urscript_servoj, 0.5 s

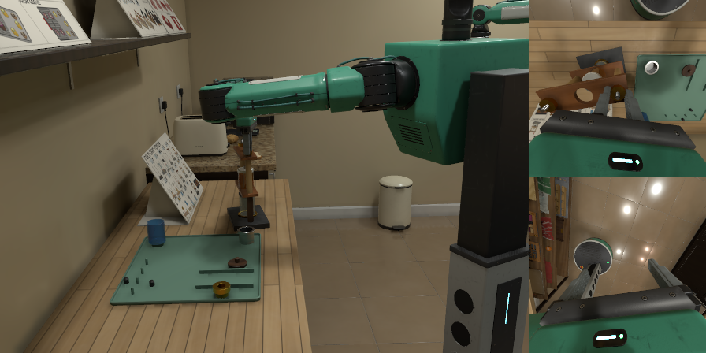R joints 17 116 -4 125 118 -87 29, 374 -445 1349, 0 0 -100, 0 -100 0, 110. L joints 80 56 -83 95 84 -89 -88, 613 357 1135, 0 0 -100, -80 60 0, 27. Torso joints 836. Camera -974 1066 1555, 86 -42 -29, -44 -90 -3
servoj([0.2945, 2.0160, -0.0662, 2.1777, 2.0622, -1.5254, 0.5147]) # right
rq_move(0) # right
servoj([1.3934, 0.9773, -1.4549, 1.6518, 1.4635, -1.5472, -1.5421]) # left
rq_move(192) # left
set_torso([0.836])

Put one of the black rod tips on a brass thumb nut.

servoj([1.3949, 0.9765, -1.4532, 1.6504, 1.4650, -1.5507, -1.5347]) # left
rq_move(160) # left
